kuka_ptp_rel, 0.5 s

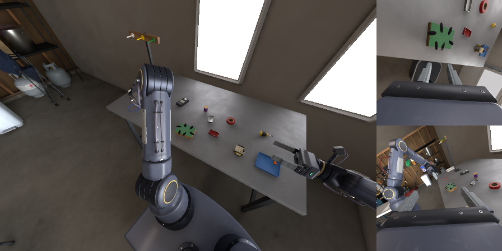R joints 22 34 12 103 59 78 67, 448 -84 282, -2 100 -7, 93 0 -36, 110. L joints 12 34 -62 91 47 83 116, 355 469 158, 24 -51 -83, 29 -78 56, 39. Torso joints 527. Camera 34 47 736, 51 39 -77, 61 -79 0

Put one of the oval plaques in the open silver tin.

R: PTP_REL {A1 0.04, A2 -0.08, A3 0.00, A4 0.10, A5 0.00, A6 0.01, A7 -0.07}
L: PTP_REL {A1 6.84, A2 14.42, A3 7.86, A4 -14.18, A5 7.33, A6 -0.86, A7 5.20}
